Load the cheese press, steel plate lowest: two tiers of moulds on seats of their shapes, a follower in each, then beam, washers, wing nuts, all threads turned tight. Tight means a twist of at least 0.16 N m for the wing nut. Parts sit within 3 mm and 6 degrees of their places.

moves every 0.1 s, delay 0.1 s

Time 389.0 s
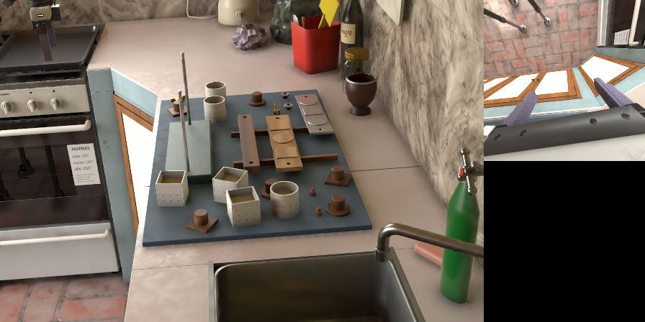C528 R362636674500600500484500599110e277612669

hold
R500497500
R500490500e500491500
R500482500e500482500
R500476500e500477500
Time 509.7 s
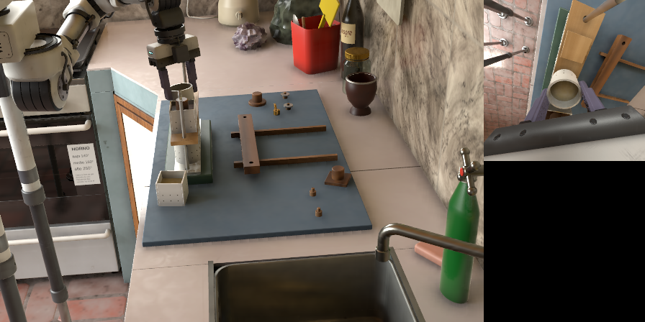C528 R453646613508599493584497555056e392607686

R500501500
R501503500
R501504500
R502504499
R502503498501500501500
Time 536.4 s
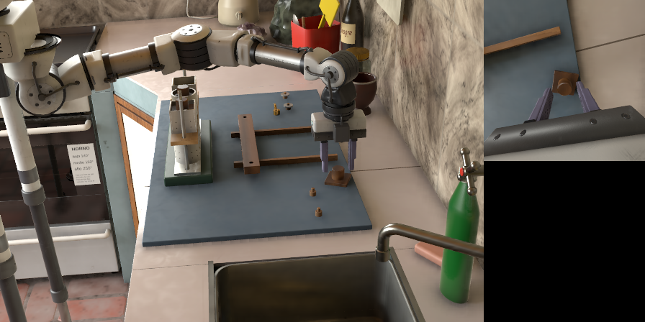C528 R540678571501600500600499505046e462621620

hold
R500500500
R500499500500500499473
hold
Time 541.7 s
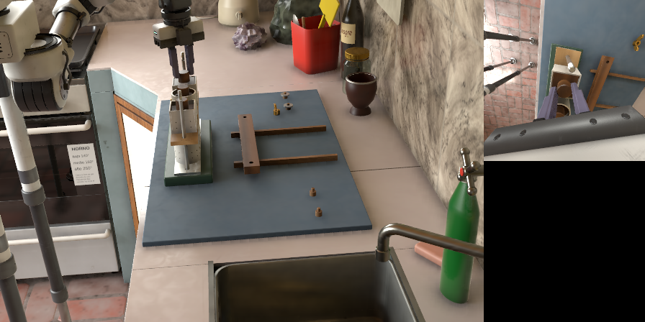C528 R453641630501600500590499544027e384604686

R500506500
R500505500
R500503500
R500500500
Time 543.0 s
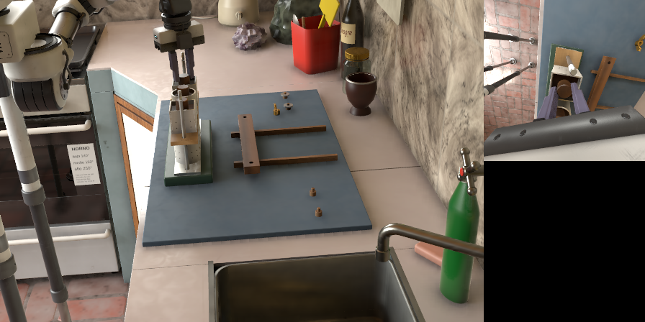C528 R453643630501600500590499544027e383605686

hold
hold
R501497500
R502488499
R508483496500502500517
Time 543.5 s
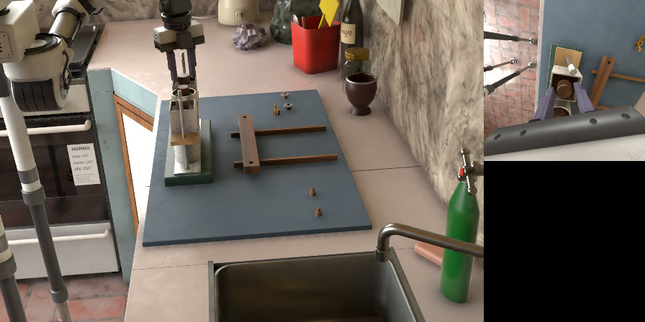C528 R454643630501600500590499544037e383604686

R522485491500507500500
R533491486500511500500e537493492
R535499485500511500500e537495491
R530503488500509500500e531499492
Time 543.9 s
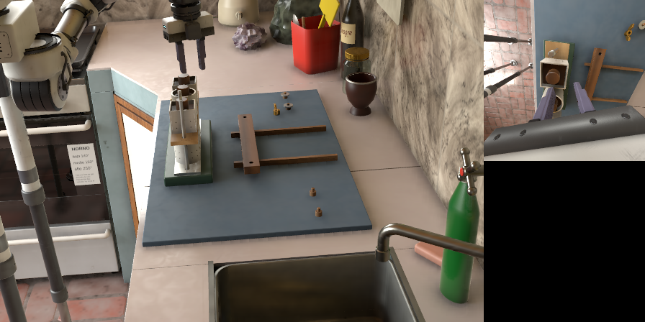C528 R462637626501600500593499536039e393601683

R521504491500507500500
R514503494500504500500
R510503496500503499500
R512504495500504499500
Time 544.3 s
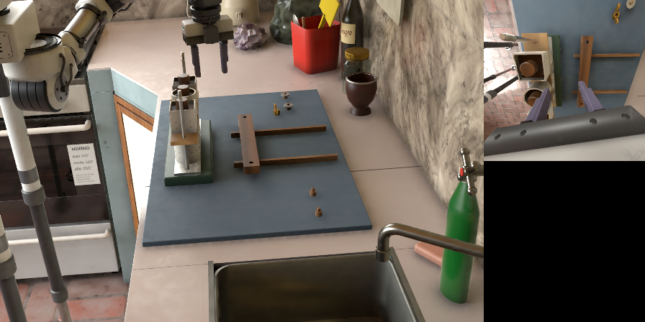C528 R471638622500600500597500526054e404601680

R519508492500506500500
R527516489500508500500e527506491
R532527487500510500500e530511490
R530537487500509500500e529517491
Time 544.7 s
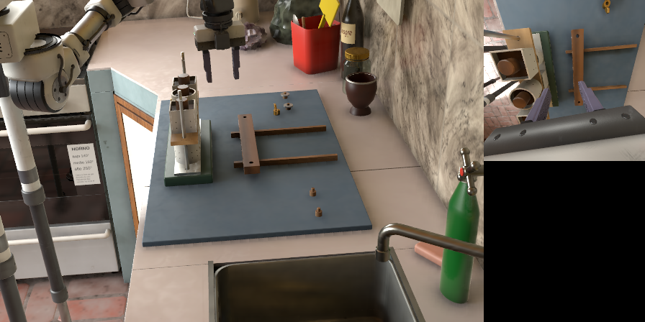C528 R481643618501600500599499516054e415605676

R524545490500507500500e523523495
R516546494500505500500e515522498
R508542496500503499500
R503534498
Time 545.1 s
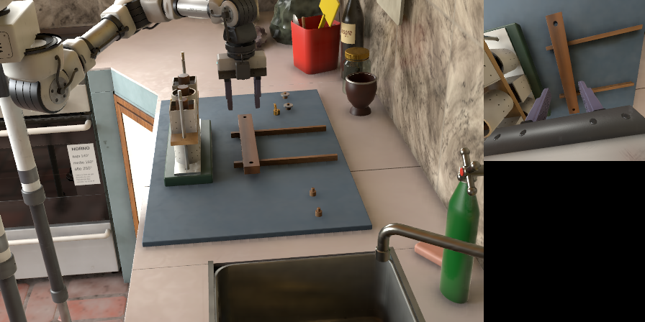C528 R490659614500600500600500507054e422612675

R501524499
R500514500
R500506500
hold
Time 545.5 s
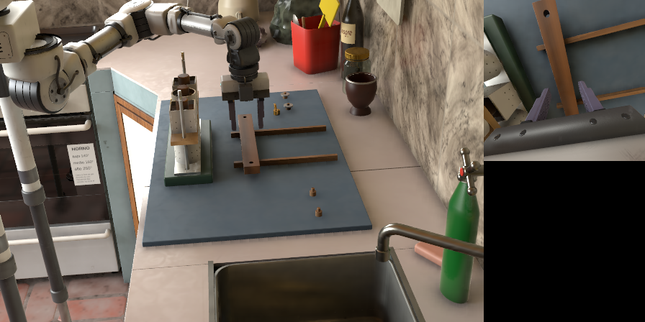C528 R491671614501600500600499505054e423618675

hold
Re499491499
R500500500e497478497
Re496471495
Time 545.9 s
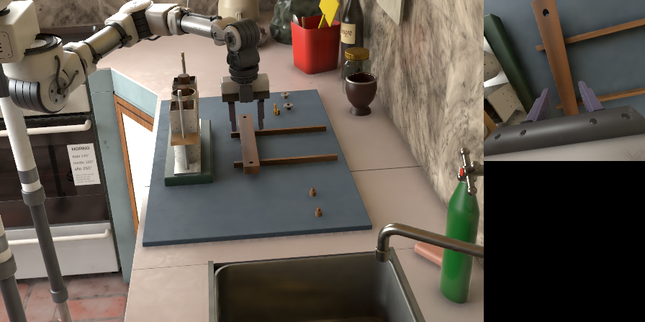C528 R491671614501600500600499506054e423617675

R499500500500501501500e496467492
Re496466490
R500500499500500500500e496467489
Re497475491
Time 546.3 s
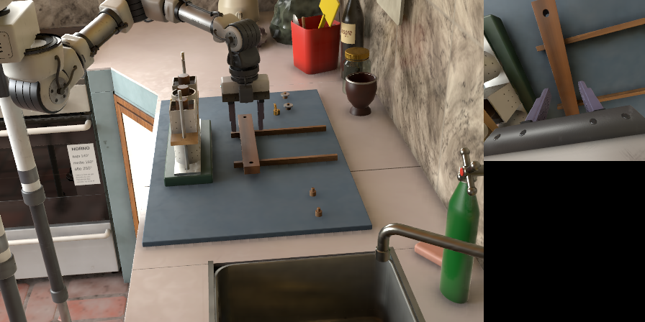C528 R491671614500600500600500505054e421600671

R500500500
hold
hold
hold
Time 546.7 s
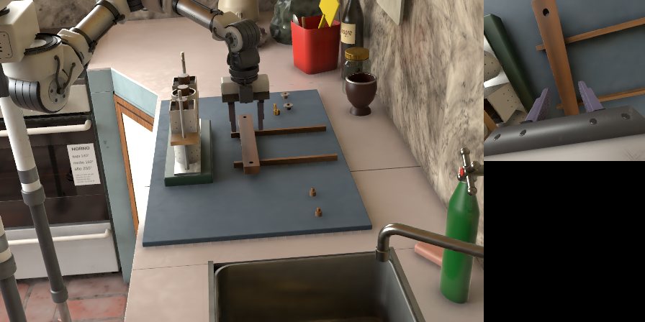C528 R491671614501600500600499505054e421597670

R500507500e502511504
R500515501e504521507
R500520501e504520506
R500520500
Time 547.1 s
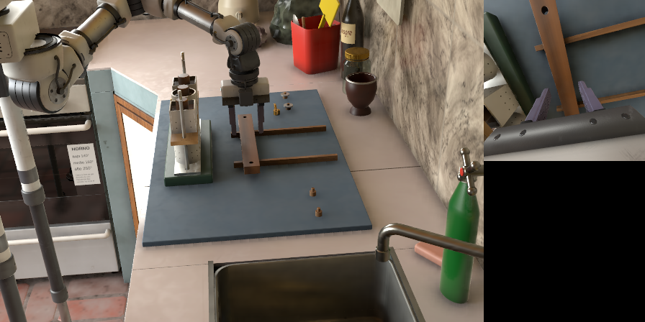C528 R491674614501600500600499505054e421601671

R500517500
R500512500
R500506500
hold
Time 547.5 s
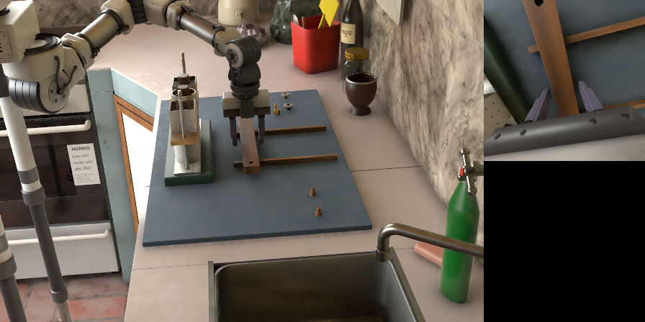C528 R491681614500600500600500505054e423606672

R500500500
R500500500500500500473
hold
hold
hold
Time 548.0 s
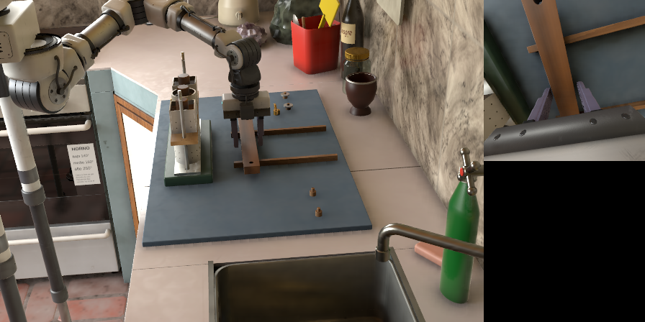C528 R491682614500600500600500505041e423606672

hold
hold
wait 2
R500490500
R499478500
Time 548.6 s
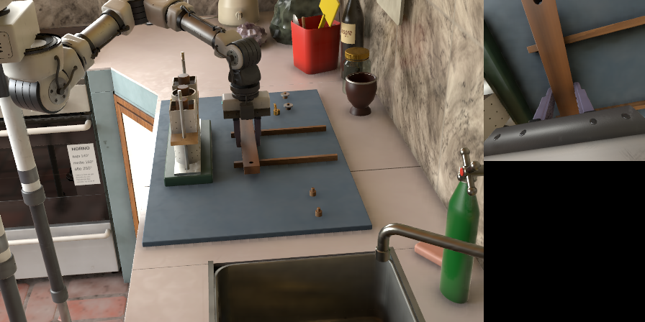C528 R491682614500600500600500505036e423606672

R497463500e494496502
R494453500e492496503
R490448499e492498504
R486448499e490493503
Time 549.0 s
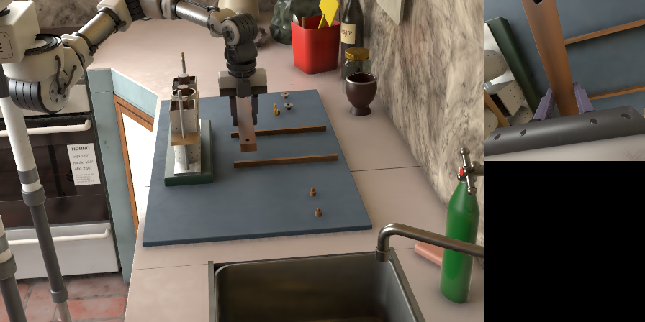C528 R488662613501600500600499505036e419604674

R480451499e485484502
R475454498e482479501
R474461497e482482501
R475470497e483486501
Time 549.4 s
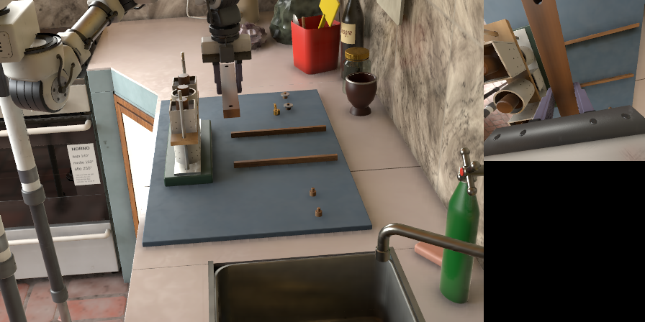C528 R480644613501600500600499505036e414598675

R481480498
R487487499
R489491499
R487489499
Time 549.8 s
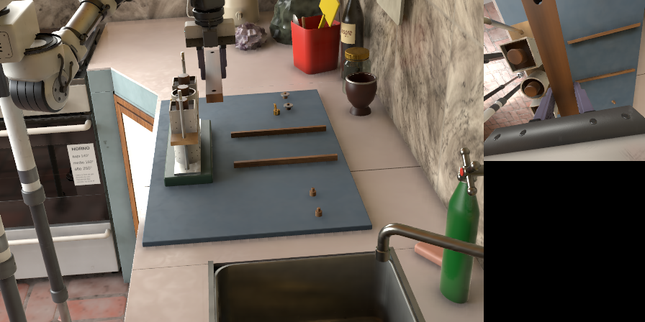C528 R472636612500600500600500505036e408594675

R479482499e485492502
R469476498e478489502
R465478497e476491503
R468485497e479496503
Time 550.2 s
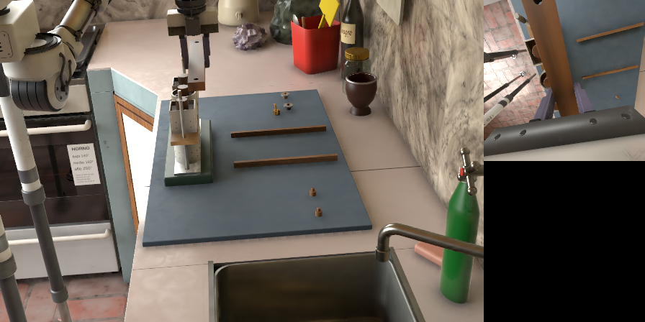C528 R460627612501600500600499505036e399590677

R479497499e487500503
R491507500e495503503
R498507499
hold
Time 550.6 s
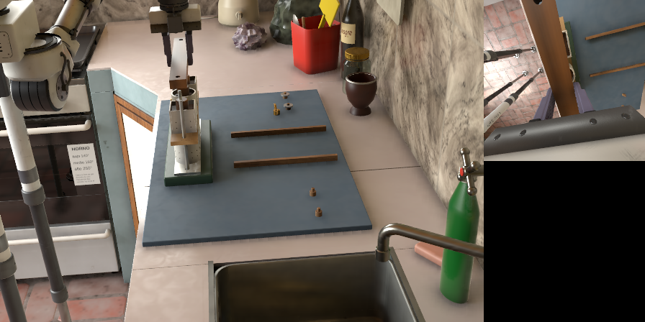C528 R454628611500600500600500505036e396591678

R500500500
hold
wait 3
R500503500
R500506500
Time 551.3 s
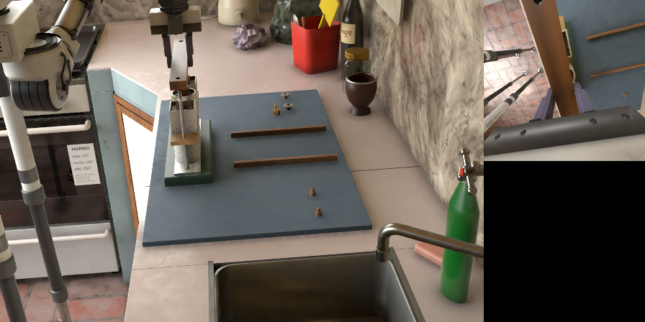C528 R454628611500600500600500505036e396591678

R500508500
R500507500
R501505500
R502502500
